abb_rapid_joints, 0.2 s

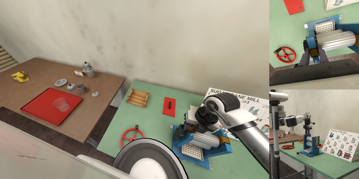R joints 107 93 -78 139 -79 96 -146, 487 -187 203, -1 0 -100, -2 -100 0, 29. Torso joints 679. Base. Camera 245 26 670, 64 22 -73, 32 -95 0
MoveAbsJ [106.6,93.3,-78.3,139.1,-78.8,95.6,-145.6], vmax, fine, tool0;
g_MoveTo 28.6;
Set_torso [678.9];
Set_base [0.0,0.0,0.0];

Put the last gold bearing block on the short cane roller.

MoveAbsJ [106.6,93.3,-78.4,139.1,-78.9,95.6,-145.6], vmax, fine, tool0;
g_MoveTo 0.0;
Set_base [0.1,0.0,0.0];
